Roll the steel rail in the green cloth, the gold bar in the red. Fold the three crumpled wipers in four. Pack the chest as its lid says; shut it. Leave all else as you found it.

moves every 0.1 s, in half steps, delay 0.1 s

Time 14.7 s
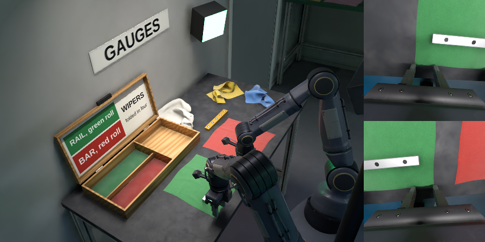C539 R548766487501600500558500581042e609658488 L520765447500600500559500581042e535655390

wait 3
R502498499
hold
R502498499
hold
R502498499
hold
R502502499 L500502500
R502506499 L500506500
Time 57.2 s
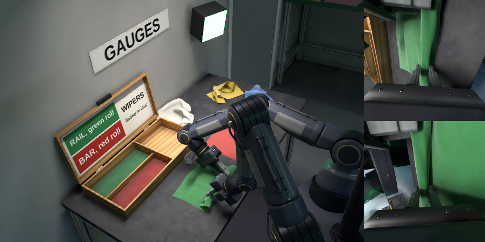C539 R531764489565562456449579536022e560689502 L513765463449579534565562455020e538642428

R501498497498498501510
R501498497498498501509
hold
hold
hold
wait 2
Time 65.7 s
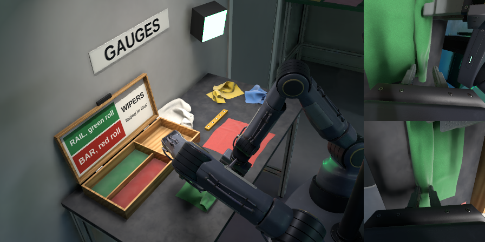C539 R531765489472594520422466553021e578638471 L510758465547582468568443454040e499670418

R504506498480500474500 L508492494518500527500
R504506496478500469500 L508494494521500528500
R504506496477500467500 L506494495521500530500
R504504494478500469493 L506496495520500530500
R505504493478500469500 L508496494521500532500
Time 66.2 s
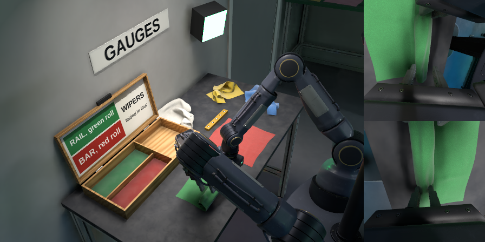C539 R531765489493600505418491556020e583648499 L511757464529594480578465447040e504656410

R505504493475500468500 L508496494521500532500
R505504493477500467500 L508496494521500532500
R504504494477500467500 L509498496520502530500
R504504494478500469500 L509498496520502530500
R504504494478500469500 L509500496521500530500
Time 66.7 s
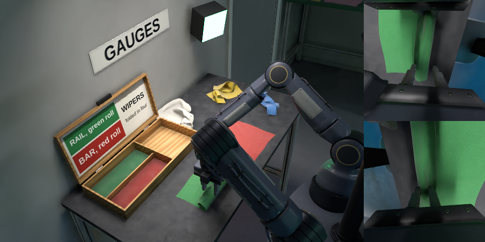C539 R531765489525595483421530554020e578660506 L513757463497600501583503444040e514642406

R504502494478500469500 L508500494521500530500
R504500494478500469500 L510500493520500530500e572470527
R504498494481500471500 L509500496519500529500e581476538
R502498495482500473500 L508502494518500527500e588484546
R503496496483500475500 L507502492516498523500e567494540
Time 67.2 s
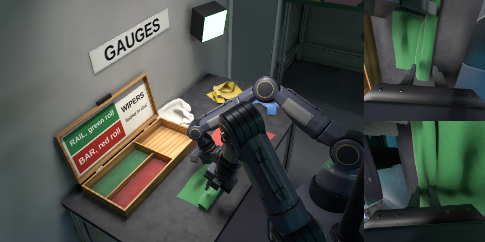C539 R531765489548581467433558546020e569676507 L515757461473595518578533446040e533634412

R503494496483498475500 L504506494516498523500e521508532
R501494497483500475500 L500510500517500525500
R501496497487500484500 L495514507515500521500
R501496497 L492518511512500514500
R501496497 L491522509506500508500
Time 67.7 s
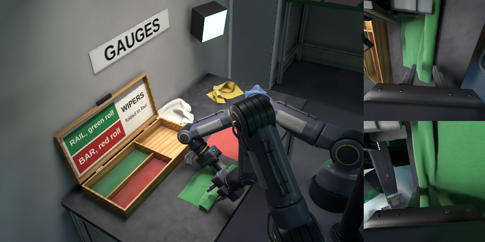C539 R531764489565562456449579535020e562691505 L515760461452582532567558454040e539636421

L488522508
L491514504
hold
hold
hold
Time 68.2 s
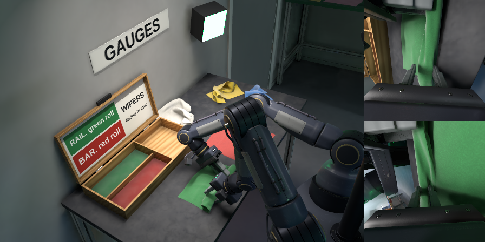C539 R531764488565562456449579535020e562691505 L513764463449579534565561455041e535641426

L500498500
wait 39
L502498499501500502493
hold
L502498499500500500493
hold
L500498500500500500493
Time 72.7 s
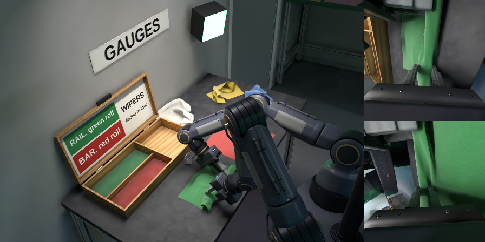C539 R531764489565562456449579535020e562691505 L513764463449579534565561455034e535642426

hold
L500498500503500501493
hold
L501498497500500500493
hold
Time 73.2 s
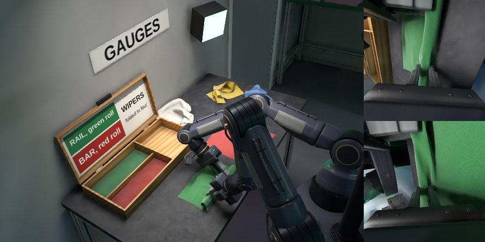C539 R531764489565562456449579535020e562691505 L513764463449579535565562455020e535642426

L500496500500498500493
hold
hold
hold
R508498494 L504496496
R513498491 L512496492
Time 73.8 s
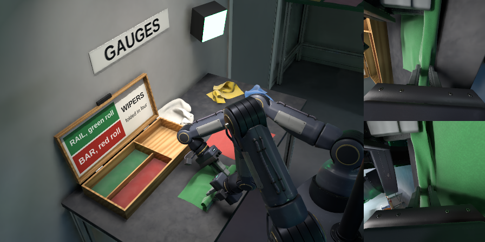C539 R531764489565562456449579535020e562691505 L513764463449579534564561454020e535642426

R519498488 L515496490503498501500
R521500487 L516498487
R518500487 L514496488
R515498490499500498510 L513496491
R510498493500500500509
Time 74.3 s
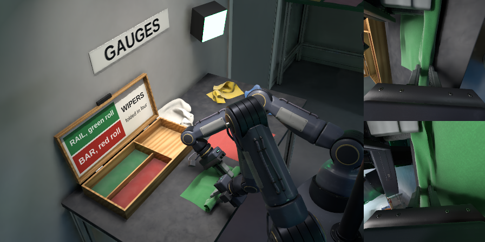C539 R535764486565562455449579535020e564687506 L517764460449579534564561454020e536641427

hold
hold
hold
hold
R500498500
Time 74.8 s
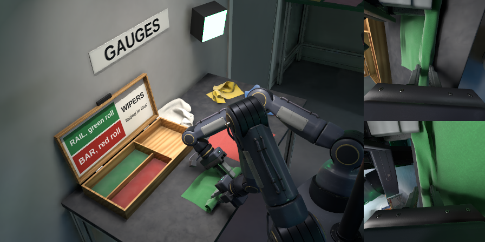C539 R536764485565562456449578535029e564686507 L517764460449579534564562454020e536641427

R494490505 L501498497501498497500
R485482510504500503511 L499500498499498494500
R481478512508500512500 L499504498491498487500
R483476511512500519500 L499508498486500480500
R488480508516500523500 L500508500484500477500e520482490
